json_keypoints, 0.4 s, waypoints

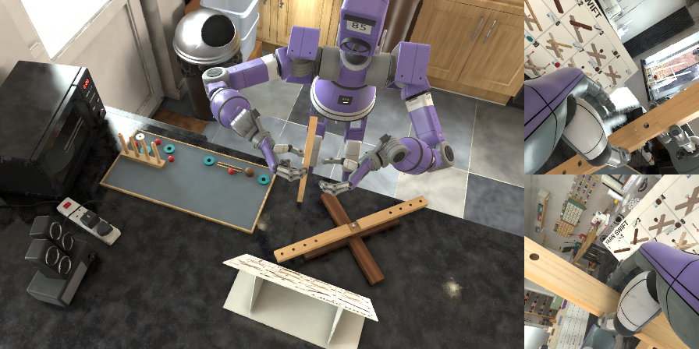R 548 -122 339, 1 100 0, 97 -1 -26, 29, tips 13 24 124, 23 68 125, 5 69 125, -10 43 55. L 527 -56 279, 0 -100 -6, -96 -2 27, 54, tips 15 -12 124, 21 -81 125, 4 -81 125, -12 -82 122. Base. Camera 1288 -120 1345, -56 -9 -82, -18 98 1
{"right": {"points": [547.0, -241.8, 339.4, 523.9, -121.7, 345.7, 571.6, -122.0, 332.8], "thumb": [13.3, 24.2, 124.0], "index": [22.6, 68.4, 125.3], "middle": [5.2, 68.9, 125.1], "ring": [-10.1, 43.2, 55.4]}, "left": {"points": [527.3, 64.0, 286.0, 491.6, -56.4, 288.9, 563.0, -55.2, 268.8], "thumb": [15.2, -12.1, 124.3], "index": [21.0, -81.2, 125.3], "middle": [4.1, -81.4, 125.2], "ring": [-12.2, -82.3, 122.0]}, "base": [0.0, 0.0, 0.000]}

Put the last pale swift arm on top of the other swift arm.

{"right": {"points": [547.1, -242.2, 340.4, 530.8, -122.1, 344.7, 564.9, -122.3, 335.5], "thumb": [19.3, 63.4, 107.8], "index": [20.7, 47.1, 118.2], "middle": [5.1, 48.3, 115.6], "ring": [-10.1, 43.2, 55.3]}, "left": {"points": [531.0, 9.8, 272.4, 495.7, -110.5, 280.6, 568.2, -109.9, 263.4], "thumb": [15.3, -11.9, 124.3], "index": [21.0, -81.6, 125.3], "middle": [4.1, -81.5, 125.2], "ring": [-12.2, -82.1, 122.0]}, "base": [0.0, -0.2, 0.000]}
